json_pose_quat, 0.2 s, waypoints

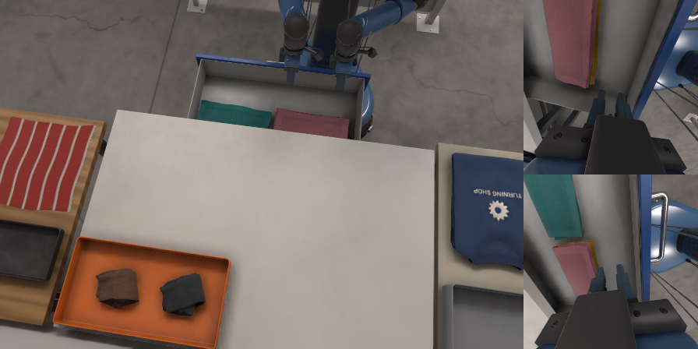R 339 -156 846, 14 0 -99, -99 0 -14, 22. L 341 21 846, 14 7 -99, -99 1 -14, 22. Base. Camera 1114 -135 2039, -31 -6 -95, -14 99 -1
{"right": {"position": [0.339, -0.156, 0.846], "rotation": [0.048, -0.704, 0.707, -0.049], "gripper": 0.022}, "left": {"position": [0.341, 0.021, 0.846], "rotation": [0.074, -0.702, 0.708, -0.026], "gripper": 0.022}, "base": [0.000, 0.000, 0.000]}

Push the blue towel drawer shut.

{"right": {"position": [0.319, -0.167, 0.850], "rotation": [0.050, -0.704, 0.707, -0.052], "gripper": 0.028}, "left": {"position": [0.336, 0.040, 0.854], "rotation": [0.078, -0.702, 0.707, -0.037], "gripper": 0.062}}
